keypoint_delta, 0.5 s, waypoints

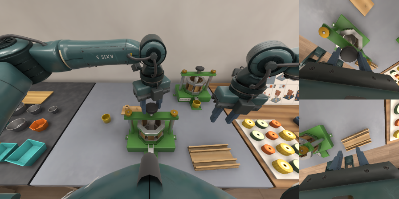R 246 300 224, -1 100 0, 99 1 -11, 41. L 6 299 275, 0 100 0, 90 0 43, 51. Base. Head 0 43. Camera 528, 0 68 73, 100 0 0

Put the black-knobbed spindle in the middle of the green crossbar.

R500500500 L501501498482500428520500572 B500500500
